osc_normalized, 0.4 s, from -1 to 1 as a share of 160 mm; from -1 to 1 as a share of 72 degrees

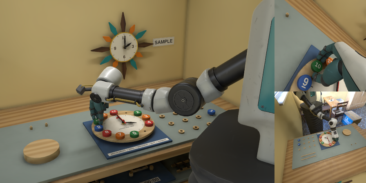R 662 -201 61, -1 0 -100, 88 -48 -1, 37, tips 15 21 124, 24 74 125, 6 73 125, -10 40 63, -22 40 57. Base. Camera -48 577 590, 52 -77 -37, -83 -56 0

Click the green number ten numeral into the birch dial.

[0.001, -0.001, 0.062, 0.001, 0.000, 0.003, 0.22, 0.000, 0.000, 0.000, 0.000, 0.000, 0.000, 0.000, 0.000, 0.000, 0.001, 0.002, 0.017, -0.002, 0.000, 0.006, 0.000, 0.000, 0.000]
